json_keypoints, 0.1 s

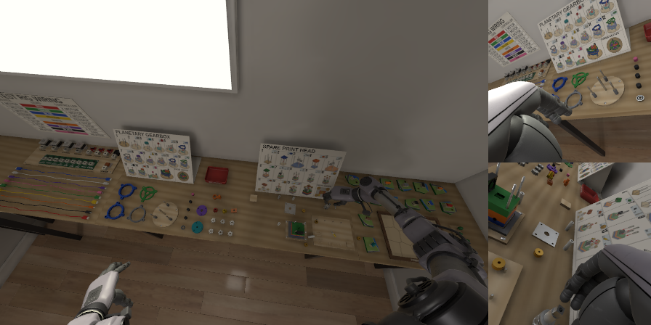R 279 -580 72, 0 1 -100, 78 63 0, 26, tips 15 26 124, 22 67 125, 5 68 125, -11 40 66, -27 38 59. L 369 319 271, 0 0 -100, -100 0 0, 96, tips 15 12 123, 26 -105 124, 5 -106 125, -16 -106 122, -40 -102 103. Base. Head -28 58. Camera 221 -33 961, 47 -25 -85, -47 -88 0
{"right": {"points": [278.6, -580.4, 192.1, 260.8, -594.3, 72.1, 296.4, -565.2, 72.2], "thumb": [15.3, 26.5, 124.1], "index": [22.3, 67.3, 125.3], "middle": [5.0, 67.5, 124.9], "ring": [-11.3, 39.8, 65.5], "little": [-27.1, 37.9, 59.3]}, "left": {"points": [369.3, 319.0, 390.9, 311.3, 319.0, 270.9, 427.3, 319.0, 270.9], "thumb": [15.0, 12.0, 123.1], "index": [25.9, -105.4, 124.4], "middle": [5.0, -106.2, 125.3], "ring": [-16.1, -106.3, 121.7], "little": [-39.7, -102.0, 103.2]}, "base": [0.0, 0.0, 0.000], "head": [-0.488, 1.012]}

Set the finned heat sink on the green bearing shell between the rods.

{"right": {"points": [274.8, -574.3, 172.9, 256.9, -588.1, 52.8, 292.7, -559.9, 52.9], "thumb": [15.4, 26.3, 124.2], "index": [22.0, 67.1, 125.3], "middle": [5.0, 67.6, 124.9], "ring": [-11.5, 39.8, 65.6], "little": [-27.4, 37.8, 59.4]}, "left": {"points": [369.3, 319.6, 390.9, 311.3, 319.6, 270.9, 427.3, 319.6, 270.9]}}
